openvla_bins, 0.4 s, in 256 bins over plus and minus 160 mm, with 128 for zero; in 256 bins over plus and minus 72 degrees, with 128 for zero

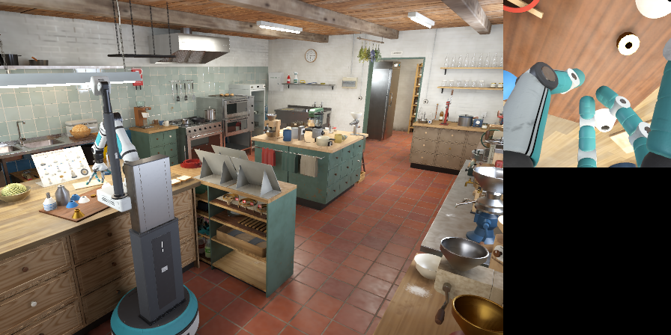R -1157 100 2493, -5 93 35, -64 -30 70, 20, tips 0 -18 147, 111 -36 131, 11 14 147, -10 14 147, -113 -36 129. Base. Camera 975, 0 -96 -30

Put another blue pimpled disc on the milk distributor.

185 123 170 125 128 125 31 128 128 128 128 128 128 128 128 128 128 128 128 128 128 128 128 128 128
